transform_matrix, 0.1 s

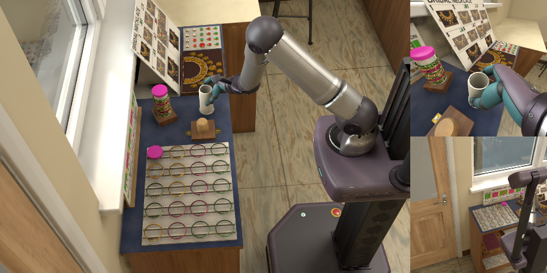R 490 -358 84, 57 6 -82, 21 -98 7, 46, tips 15 16 124, 23 77 125, 6 78 125, -9 40 61, -21 39 54. Base. Camera 451 798 1297, 3 -62 -78, -100 3 -6
matrix: 0.794 0.210 0.570 0.490 0.213 -0.975 0.063 -0.358 0.569 0.071 -0.819 0.084; gripper: 0.046; thumb: 0.015 0.016 0.124; index: 0.023 0.077 0.125; middle: 0.006 0.078 0.125; ring: -0.009 0.040 0.061; little: -0.021 0.039 0.054
base: 0.000 0.000 0.000

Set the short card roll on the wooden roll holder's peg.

matrix: 0.789 0.236 0.567 0.495 0.233 -0.969 0.079 -0.336 0.568 0.070 -0.820 0.127; gripper: 0.031; thumb: 0.015 0.022 0.123; index: 0.023 0.074 0.125; middle: 0.006 0.075 0.124; ring: -0.010 0.040 0.059; little: -0.021 0.041 0.053
